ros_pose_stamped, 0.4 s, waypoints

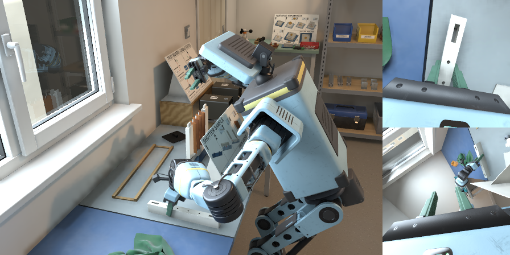R 459 -39 420, 7 96 -26, -33 -22 -92, 44. L 412 350 25, 26 -2 -96, -5 -100 0, 28. Base. Camera -80 1416 914, 32 -85 -42, -94 -34 -3
right_pose: {position: {x: 0.4590, y: -0.0386, z: 0.4200}, orientation: {x: -0.778, y: 0.154, z: 0.075, w: 0.604}}
right_gripper: {position: 0.0445}
left_pose: {position: {x: 0.4124, y: 0.3499, z: 0.0247}, orientation: {x: 0.991, y: -0.024, z: 0.132, w: 0.006}}
left_gripper: {position: 0.0278}
base: {forward: 0.0000, left: 0.0000, turn_left: 0.000}

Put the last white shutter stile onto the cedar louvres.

right_pose: {position: {x: 0.4588, y: -0.0385, z: 0.4204}, orientation: {x: -0.777, y: 0.154, z: 0.076, w: 0.606}}
left_pose: {position: {x: 0.4277, y: 0.3050, z: 0.1763}, orientation: {x: 0.969, y: 0.044, z: 0.097, w: 0.222}}
left_gripper: {position: 0.0155}
base: {forward: -0.0002, left: 0.0001, turn_left: 0.000}
